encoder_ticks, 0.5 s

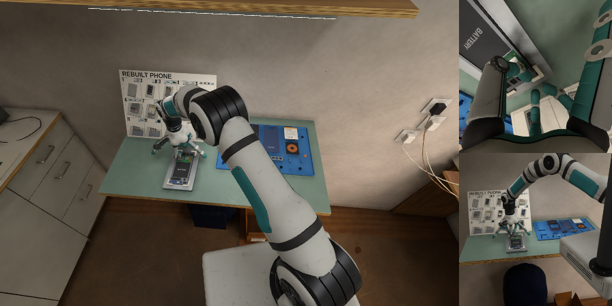R joints -25 58 71 -2 50 41, 669 279 23, 4 -1 -100, 97 -26 4, 26, tips 0 -21 132, 113 -37 129, 12 17 132, -13 17 133, -112 -36 129. Torso joints 818. Base. Camera 17 176 817, 60 -11 -80, -17 -99 0
1762,2709,2852,2025,2612,2519,26,0,-21,132,113,-37,129,12,17,132,-13,17,133,-112,-36,129,818,0,0,2048

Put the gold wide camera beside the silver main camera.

1776,2659,2912,2025,2600,2506,27,0,-22,132,113,-36,130,12,18,132,-13,17,133,-112,-36,129,818,0,0,2048
